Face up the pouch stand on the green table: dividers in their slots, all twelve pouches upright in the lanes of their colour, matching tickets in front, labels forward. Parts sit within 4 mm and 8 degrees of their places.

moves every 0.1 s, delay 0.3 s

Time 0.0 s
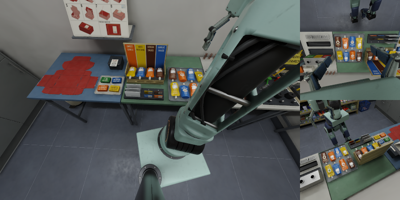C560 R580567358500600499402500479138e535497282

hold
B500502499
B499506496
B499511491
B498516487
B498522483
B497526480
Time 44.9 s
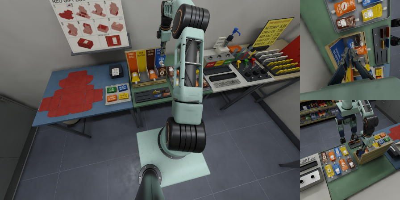C560 R526629434499600501522502402005e534540347

hold
hold
hold
hold
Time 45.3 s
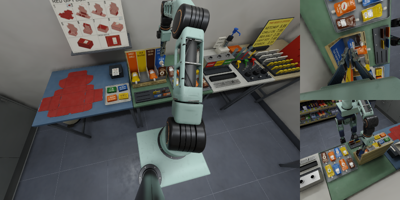C560 R526628434499600501522502402005e534540347

hold
hold
hold
hold
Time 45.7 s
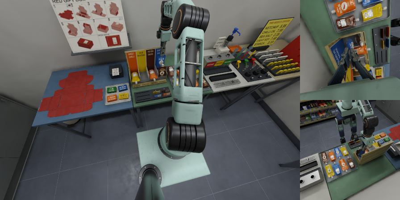C560 R526628434499600501522502402005e534540347

hold
hold
R500506499
R501515499
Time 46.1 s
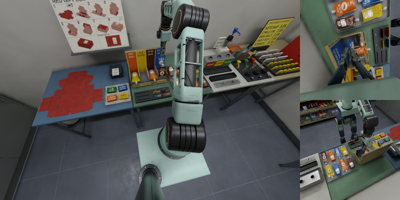C560 R526628434499600501522502402005e534540347

R501526499500500499500
R501533500
R499530500500500500500
R500525499
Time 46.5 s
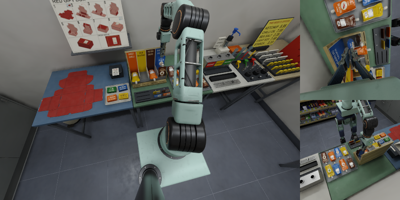C560 R526632433499600501522502402005e534541347

R500516499
R499509500500500500525
hold
hold
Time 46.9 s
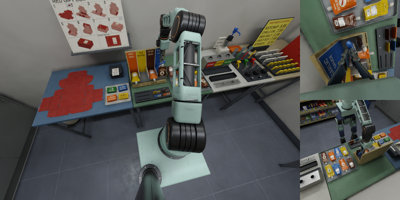C560 R526644433500600501522501402005e534545350

R500500500
hold
hold
hold
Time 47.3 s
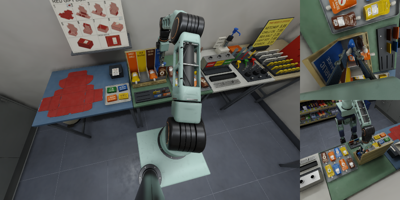C560 R526647433500600501522501402030e534546350

R500495500
R500488500500500500508
R499479500
R499473500500500500513
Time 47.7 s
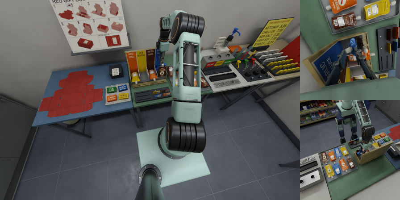C560 R526647433500600501522501402031e534546350

R500475500
R501484500
R501491501
R500495501
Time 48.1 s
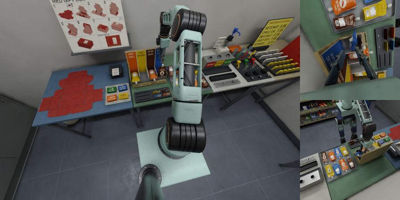C560 R526638433500600501522501402044e534543348

hold
hold
hold
hold
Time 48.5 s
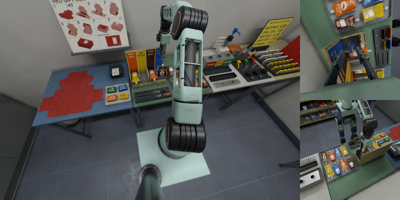C560 R526633433500600501522501402044e534542348

hold
hold
hold
hold
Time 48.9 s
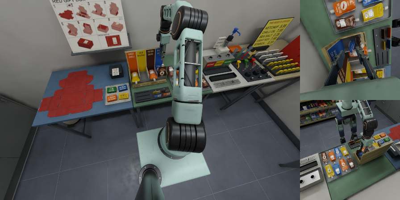C560 R526633433500600501522501402044e534542348

hold
hold
hold
hold
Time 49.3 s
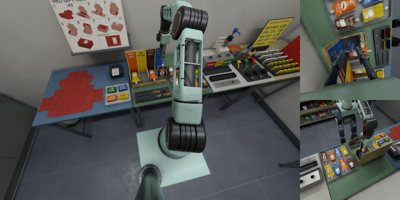C560 R526633433500600501522501402044e534542348

R493505493505500501500
R486510486510500502500
R479512478515500503500
R476515475517500504500
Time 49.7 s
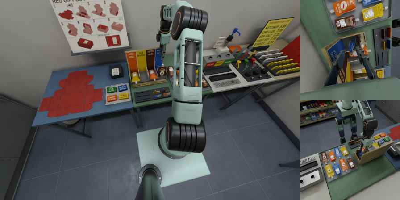C560 R526634433500600502522502402044e534542347

R473518471518500504500
R469521467521500504500
R465523463523500505496
R462524461524499506500
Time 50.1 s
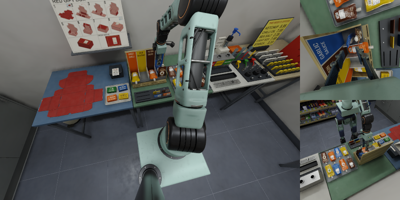C560 R517640423495597525521525406044e534525336

R462524462524499506500e443503492
R464522464523500505500
R468522464524501505500
R465523463524500505500
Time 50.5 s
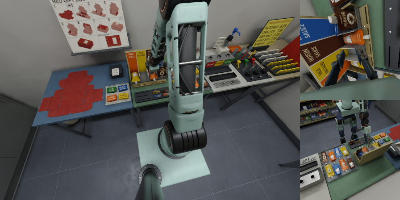C560 R501650407487581557518558421040e519516325

R464524462525500505500e431570521
R466521464524500505500
R473517471518500504500
R483511482512500503500
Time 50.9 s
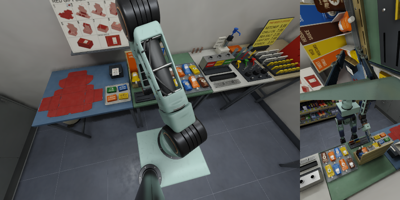C560 R487659391483555582512584447040e495529330

R491506490507500502500
R495503496
R497502499
hold
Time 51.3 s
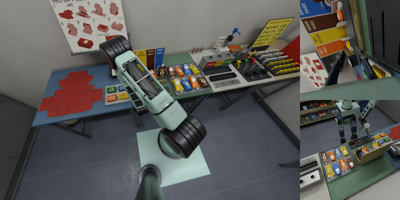C560 R477665380481532593508595469040e473556333

hold
hold
R499501504
R498502508
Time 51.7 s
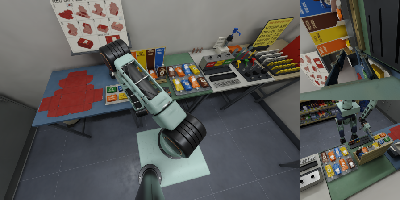C560 R476665379481531593508595470040e471559332

R497504513
R496506517
R495507520
R496507520
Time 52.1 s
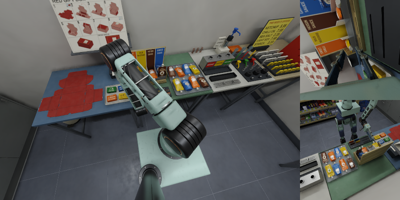C560 R476666382481531593508595470040e471559333

R497505518
R497504514
R498503508
R499501504500500500467
